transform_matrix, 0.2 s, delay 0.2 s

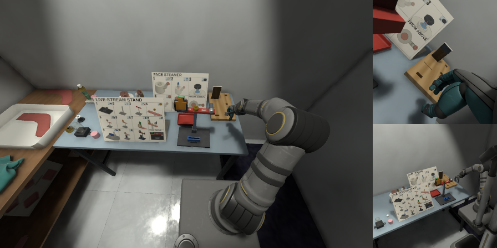R 552 -90 955, -1 1 -100, 100 -2 -1, 30, tips 13 18 105, 20 60 106, 6 61 105. Base. Head 2 52. Camera 15 161 1543, 62 2 -78, 4 -100 0
matrix: 0.018 1.000 -0.010 0.552 1.000 -0.018 0.006 -0.090 0.006 -0.010 -1.000 0.955; gripper: 0.030; thumb: 0.013 0.018 0.105; index: 0.020 0.060 0.106; middle: 0.006 0.061 0.105
base: 0.000 0.000 0.000
head: 0.039 0.900

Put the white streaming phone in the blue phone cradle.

matrix: 0.008 1.000 -0.003 0.646 0.959 -0.008 -0.282 -0.151 -0.282 -0.001 -0.959 0.981; gripper: 0.031
head: 0.037 0.897
